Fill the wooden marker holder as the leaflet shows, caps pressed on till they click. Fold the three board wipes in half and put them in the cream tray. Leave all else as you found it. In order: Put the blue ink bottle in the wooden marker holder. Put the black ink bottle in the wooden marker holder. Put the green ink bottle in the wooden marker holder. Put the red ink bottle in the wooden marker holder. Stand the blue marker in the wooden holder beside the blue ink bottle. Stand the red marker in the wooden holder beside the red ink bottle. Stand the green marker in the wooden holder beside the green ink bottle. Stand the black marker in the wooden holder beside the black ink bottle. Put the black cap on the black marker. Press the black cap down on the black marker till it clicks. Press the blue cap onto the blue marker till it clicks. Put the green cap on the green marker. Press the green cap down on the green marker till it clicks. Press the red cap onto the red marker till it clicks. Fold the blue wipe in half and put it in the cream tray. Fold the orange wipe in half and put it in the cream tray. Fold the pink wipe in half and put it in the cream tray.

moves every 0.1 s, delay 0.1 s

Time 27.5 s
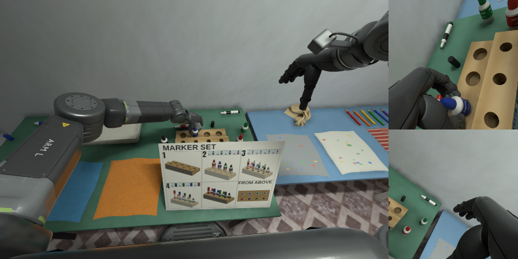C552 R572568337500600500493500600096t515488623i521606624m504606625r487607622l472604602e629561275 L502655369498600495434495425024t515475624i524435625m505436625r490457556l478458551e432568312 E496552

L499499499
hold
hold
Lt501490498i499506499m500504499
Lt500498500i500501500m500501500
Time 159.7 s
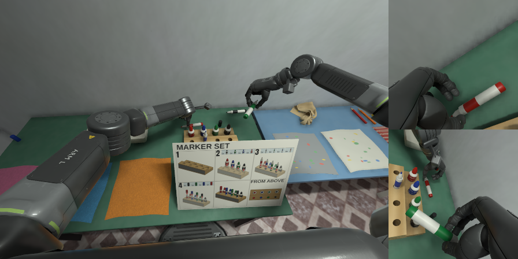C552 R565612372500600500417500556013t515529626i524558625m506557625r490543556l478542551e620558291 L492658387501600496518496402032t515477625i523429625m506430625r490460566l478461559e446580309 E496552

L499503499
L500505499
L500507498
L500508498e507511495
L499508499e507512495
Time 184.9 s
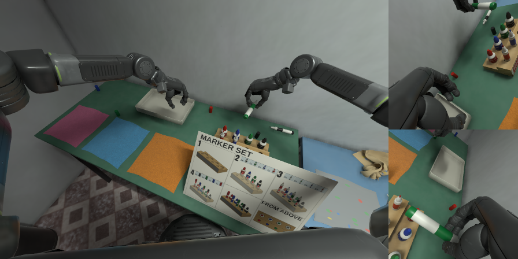C552 R566612372500600500417500556013t514529625i524558626m507557625r490543556l478542551e620558291 L484610370500600500417500444030t515476624i524430626m507431626r490460566l479461559e411538305 E496552

hold
hold
hold
hold
E490500
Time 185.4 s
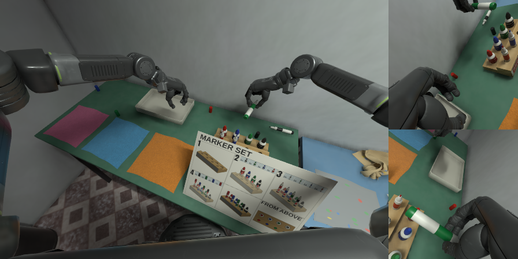C552 R566612372500600500417500556013t514529625i524558626m507557625r490543556l478542551e620558291 L484610370500600500417500444030t515476624i524430626m507431626r490460566l479461559e411538305 E496552

E465500
E434500
E411500
E409500
E431500
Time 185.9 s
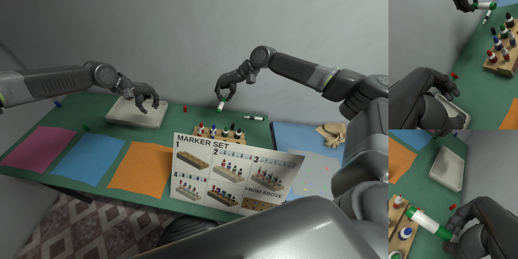C552 R519612385500600500404500528013t514529625i524558626m507557625r490543556l478542551e596558325 L442610358500600500438500421030t515476624i524430626m507431626r490460566l479461559e392538274 E478552

hold
Rt501516496i499495498
hold
hold
hold
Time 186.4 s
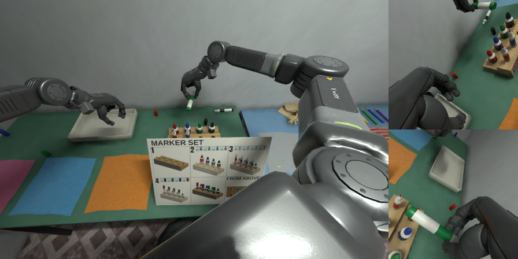C552 R498612386500600500401500514013t515529625i524558625m507557625r490543556l478542551e582558337 L425610349500600500450500414030t515476624i524430626m507431626r490460566l479461559e387538259 E470552

hold
R500498498
R503497497499501500500 L501499499
R507496496498503501500 L502499499500501500500
R514493492496506502500 L504499500
R521490489494509502500 L505500500500502500500
R527487486492511503500 L507500501500503500500
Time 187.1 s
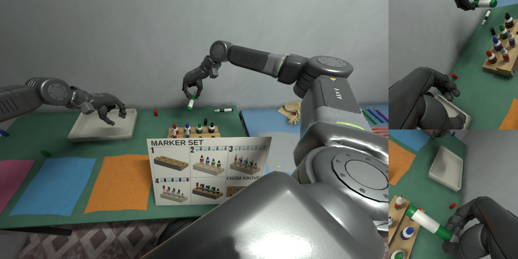C552 R502610384499600496402499520013t515529625i524558625m507557625r490543556l478542551e588557334 L427610349500600500449500414030t515476624i524430626m507431626r490460566l479461559e388538259 E470552

R529486484491513503500 L508500501500503500500
R528487483491513503500 L508500502500503500500
R525489486493512503500 L507500502501503500500
R521493493497511503500 L507501502501503500500
R517497500501510503500 L508501502500503500500
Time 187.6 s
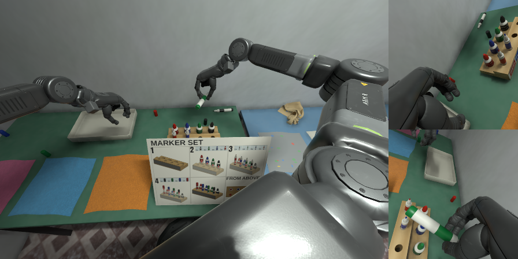C552 R514605377491598485408498540013t515529625i524558625m507557625r490543556l478542551e600555325 L430610351500600500444500417030t515476624i524430626m507431626r490460566l479461559e389540262 E470552

R512501509506507502500 L508501502500503500500
R509504516511506501500 L508500502500503500500
R506505522515504501500 L508500502
R504506525518503501500 L508500502500503500500
R503505526519502500500 L508500502500503500500
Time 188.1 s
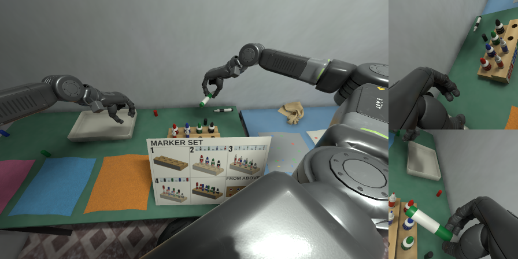C552 R519607385487599501413488548013t515529625i524558625m507557625r490543556l478542551e604555322 L434611353500600500441500419030t515476624i524430626m507431626r490460566l479461559e392542264 E470552

R503504525520502500500 L508500502500503500500
R503501523520501500500 L508500502500503500500
R504500522520500501500 L508500502500503500500
R504498520520499500500 L508500502501503500500
R503497517519499500500 L508500502501503500500e506500505
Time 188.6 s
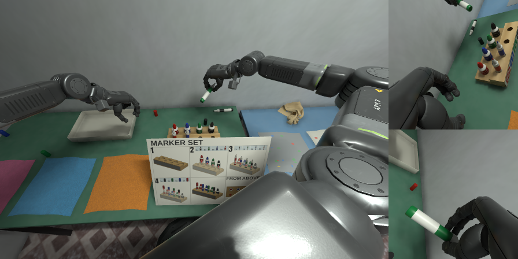C552 R521608399487593533414472543013t515529625i524558625m507557625r490543556l478542551e605557321 L438612354500600500436500423030t515476624i524430626m507431626r490460566l479461559e394544267 E470552

R502495515519498500500 L508500502500503500500
R502494513520497500500 L508500502500503500500
R502494511520496500500 L508500502500503500500
R500493508519496500500 L508500502500503500500
R499492505518495500500 L508500501500503500500
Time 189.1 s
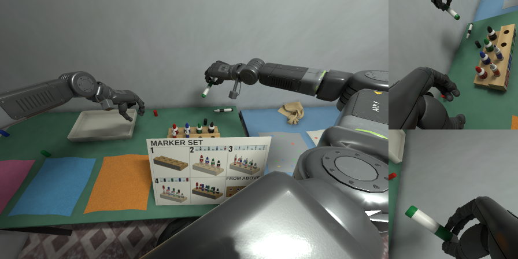C552 R522606408484578561412461528013t515529625i524558625m507557625r490543556l478542551e605559320 L442612356500600500433500426030t515476624i524430626m507431626r490460566l479461559e397545270 E470552

R498492502519494499500 L508501502
R498492500519493499500 L508500502500502499500
R498493497518493499500 L508500502500503499500
R498492495518492499500 L508500502500503500500
R496493492517491499500e503516492 L507500502501503500500
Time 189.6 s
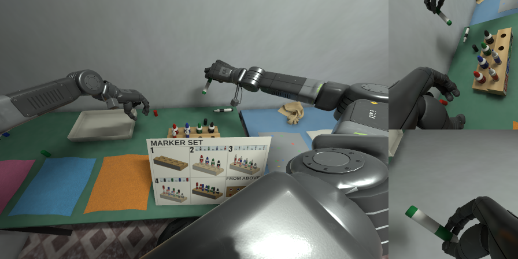C552 R522602410478556579410457506013t515529625i524558625m507557625r490543556l478542551e607567316 L446613358500600500429500429030t515476624i524430626m507431626r490460566l479461559e400547272 E470552

R496493490517490499500e503514492 L508500502501503500500
R496495487517490499500e503511493 L508500501500503500500
R495495485516490498500 L508500502500503500500
R494497482516489498500 L508500502500503500500
R495497480515488498500 L508500502500503500500
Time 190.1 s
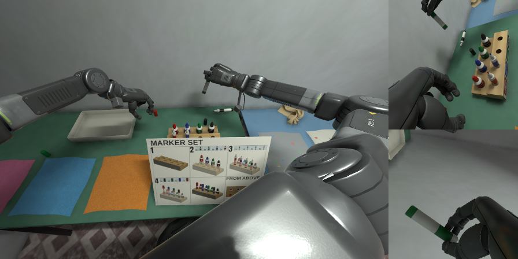C552 R519599405465534587410461479013t515529625i524558625m507557625r490543556l478542551e609570313 L450613359500600500426500433030t515476624i524430626m507431626r490460566l479461559e403549275 E470552

R495499478515487498500 L508500502500503500500
R496500476514486498500 L508500502500503500500
R496502474513486498500 L508500501500503500500
R496504472512486498500 L507500501500503500500
R496505469512485497500 L506500501501502500500
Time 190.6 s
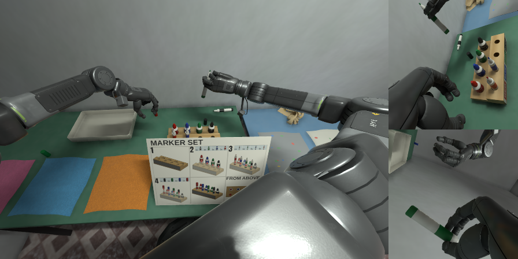C552 R516598394446514583417473451013t515529625i524558625m507557625r490543556l478542551e610569311 L454614361500600499422500437030t515476624i524430626m507431626r490460566l479461559e406551277 E470552

R498507468512484497500 L505500501
R499507467511484497500 L503499500500501500500
R501510466510484497500
R502510465509484497500
R503511466508484496500
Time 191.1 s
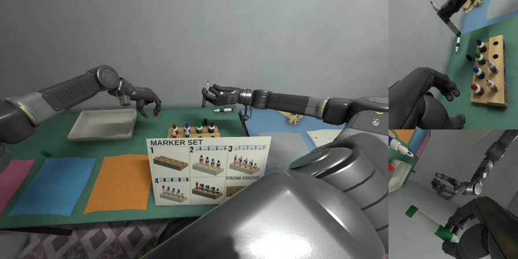C552 R515602378427503568432488428013t515529625i524558625m507557625r490543556l478542551e612567310 L456614362500600499421500439030t515476624i524430626m507431626r490460566l479461559e408551278 E470552

R504512467508484496500
R505512469506485497500
R505510473505487497500
R504506480503491498500
R503503487502494499500t500516495
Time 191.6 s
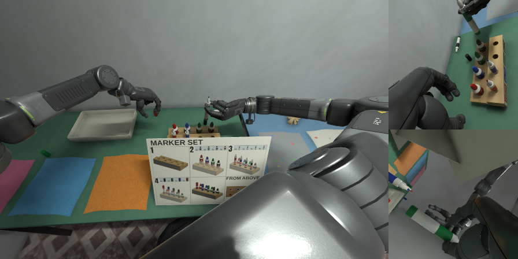C552 R517608363413501549451500413013t515529625i524558625m507557625r490543556l478542551e612566309 L456614362500600499421500439030t515476624i524430626m507431626r490460566l479461559e408551278 E470552

R501501493501497499500
hold
hold
hold
hold
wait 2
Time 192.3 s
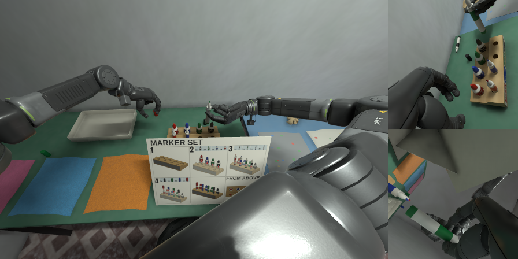C552 R517609360411502545455501411013t515529625i524558625m507557625r490543556l478542551e613566309 L456614362500600499421500439030t515476624i524430626m507431626r490460566l479461559e408551278 E470552

R499498498
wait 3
R499500499
R498502498
R496506497
R495509496
R493512496
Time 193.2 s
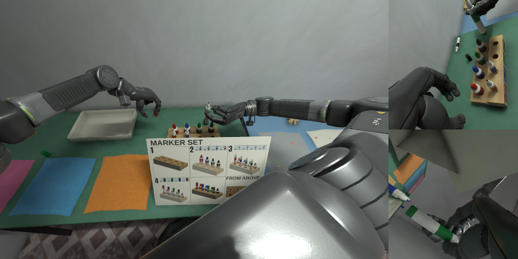C552 R516611360411502545455501411013t515529625i524558625m507557625r490543556l478542551e612568310 L456614362500600499421500439030t515476624i524430626m507431626r490460566l479461559e408551278 E470552

R493513496
R492515496
R492515496
R492515495
R493514496
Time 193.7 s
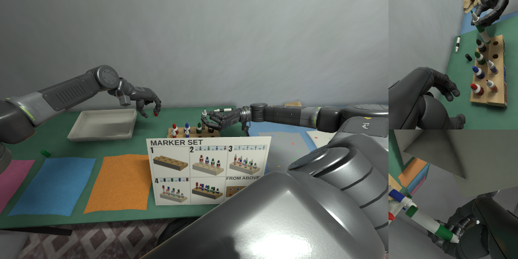C552 R512619359411501545455501411013t515529625i524558625m507557625r490543556l478542551e610574310 L456614362500600499421500439030t515476624i524430626m507431626r490460566l479461559e408551278 E470552

R493515496
R494515496
R496515497
R497515497
R498515498
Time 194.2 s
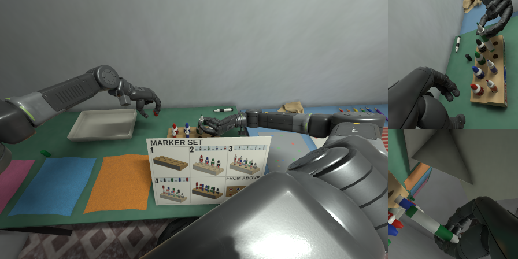C552 R510627358411501545455501411013t515529625i524558625m507557625r490543556l478542551e607581310 L456614362500600499421500439030t515476624i524430626m507431626r490460566l479461559e408551278 E470552

R499513498
R500509499
R500505499
hold
hold
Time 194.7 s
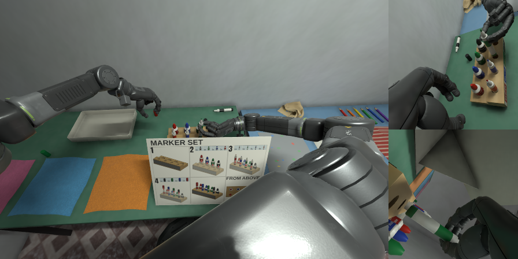C552 R510631358411502545455501411013t515529625i524558625m507557625r490543556l478542551e605584310 L456614362500600499421500439030t515476624i524430626m507431626r490460566l479461559e408551278 E470552

hold
R500499498
hold
R500500498
R499501499
R499502499
R500501499
R500501498
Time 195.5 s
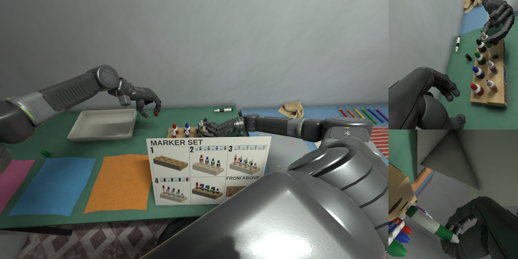C552 R510633358411502545455501411013t515529625i524558625m507557625r490543556l478542551e605585310 L456614362500600499421500439030t515476624i524430626m507431626r490460566l479461559e408551278 E470552

R500502498
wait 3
R499499498
hold
R499500498
R500500499
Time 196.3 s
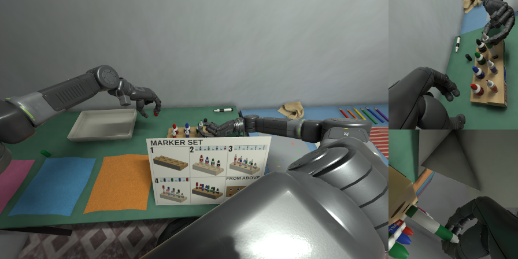C552 R510634357411502545455501411013t515529625i524558625m507557625r490543556l478542551e605585310 L456614362500600499421500439030t515476624i524430626m507431626r490460566l479461559e408551278 E470552

R500501499
R500502499
R499503499
R500503499
R500503499
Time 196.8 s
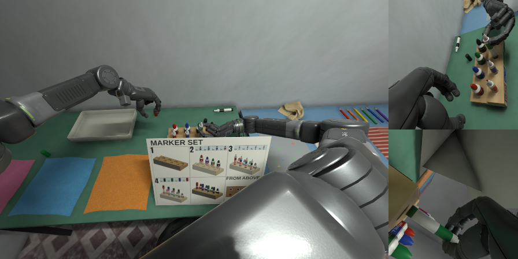C552 R510635357411502545455501411013t515529625i524558625m507557625r490543556l478542551e604586310 L456614362500600499421500439030t515476624i524430626m507431626r490460566l479461559e408551278 E470552

R500503499
R499503498
R499503499
R500503499
R500503499
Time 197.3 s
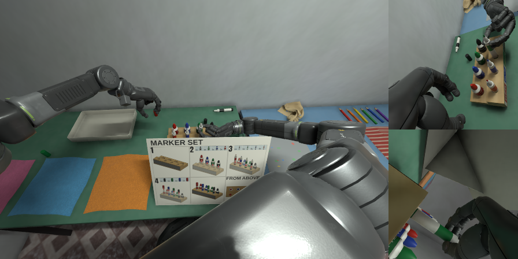C552 R510637358411502545455501411013t515529625i524558625m507557625r490543556l478542551e603588310 L456614362500600499421500439030t515476624i524430626m507431626r490460566l479461559e408551278 E470552

R499503498
R499503498
R500502499
R500501499
R500501499
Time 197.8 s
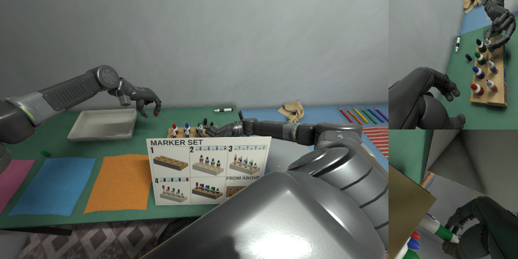C552 R510639358411502545455501411013t515529625i524558625m507557625r490543556l478542551e602589310 L456614362500600499421500439030t515476624i524430626m507431626r490460566l479461559e408551278 E470552

hold
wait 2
Rt500508498i500498499m499495498
Rt501500500i500499500m500499500
Rt500499500i500501500m500501500
Rt500499500i500502500m500502500
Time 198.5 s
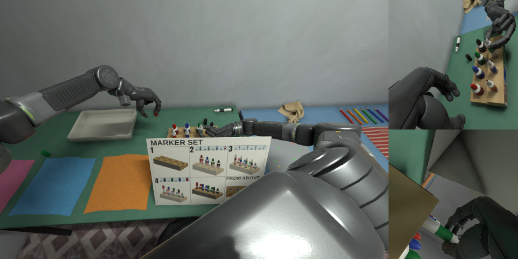C552 R510640358411502545455501411015t515527625i524559625m506557625r490543556l478542551e602589310 L456614362500600499421500439030t515476624i524430626m507431626r490460566l479461559e408551278 E470552

Rt499499500i500503500m500503500
Rt500498500i500503500m500503500
Rt500494499i500509500m500510500r500499504l500499501
Rt500497499l501498505
Rr500498507l500499504
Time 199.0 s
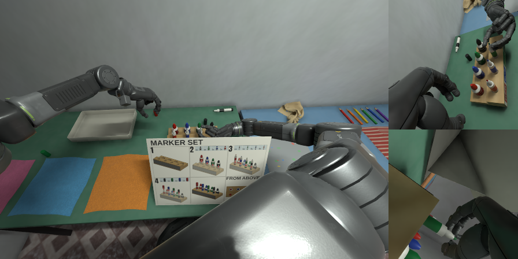C552 R510640358411502545455501411026t515524625i524565625m507565625r490542558l478541552e602589310 L456614362500600499421500439030t515476624i524430626m507431626r490460566l479461559e408551278 E470552

Rt500501500r500500504l501499503
Rr500501503l500500502
Rt500501500r500500502
Rr500500502l500500502
hold
Rr500499501l501500502
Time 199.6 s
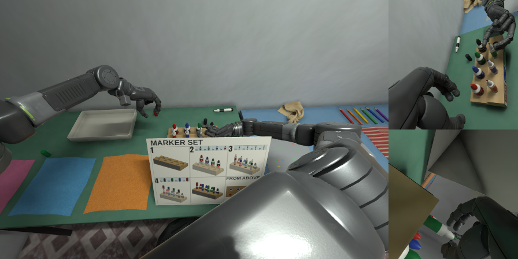C552 R510640358411502545455501411030t515524624i524569625m506569625r490541565l478540558e602589310 L456614362500600499421500439030t515476624i524430626m507431626r490460566l479461559e408551278 E470552

R500498499r500499501
R500495499
R502491500501500501500r500499501l500500501
R504483501
R506476502
R506468502500501500500
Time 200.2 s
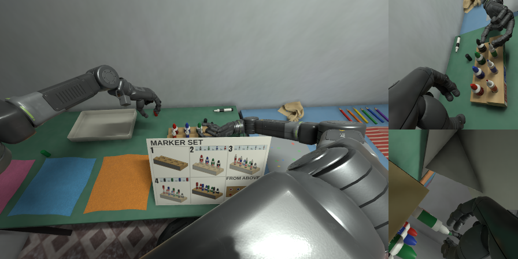C552 R511634358411500546454502411030t515524624i524569625m506569625r490540566l478540559e604586310 L456614362500600499421500439030t515476624i524430626m507431626r490460566l479461559e408551278 E470552

R507465502
R506462501
R505463500
R503467500499501500500
R502474501497502499500
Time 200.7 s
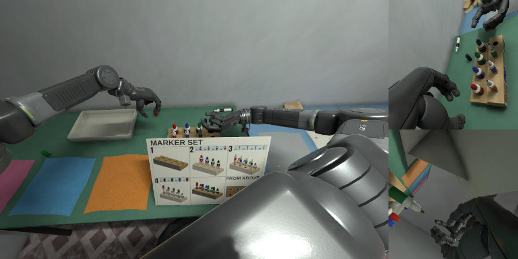C552 R514617360412501547453501412030t515524624i524569625m506569625r490540566l478540559e610573309 L456614362500600499421500439030t515476624i524430626m507431626r490460566l479461559e408551278 E470552

R501483504494504498500
R500489509492506498500
R499498513490508498500
R499504517488510498500
R499509519486511497500
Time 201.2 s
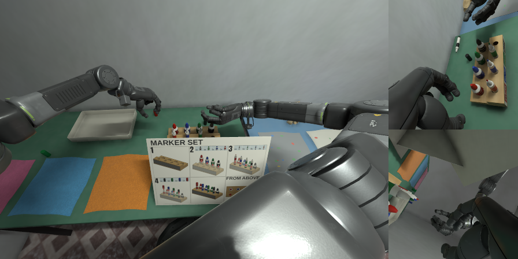C552 R515614365417512555444490418030t515524624i524569625m506569625r490540566l478540559e612570310 L456614362500600499421500439030t515476624i524430626m507431626r490460566l479461559e408551278 E470552

R499511520486512497500
R499512519486512497500
R500513518485512498500
R500512518485512498500
R501513518485512498500
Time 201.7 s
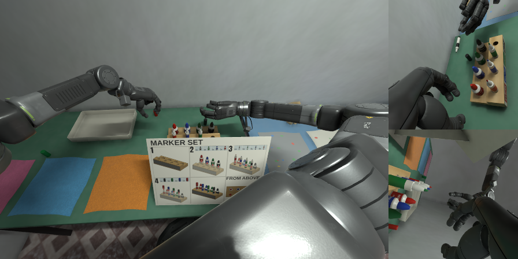C552 R515622376430530565428474435030t515524624i524569625m506569625r490540566l478540559e610573311 L456614362500600499421500439030t515476624i524430626m507431626r490460566l479461559e408551278 E470552

R500513517485512498500
R501513516486512498500
R501513516486512498500
R502513515485512499500
R502512515485512499500
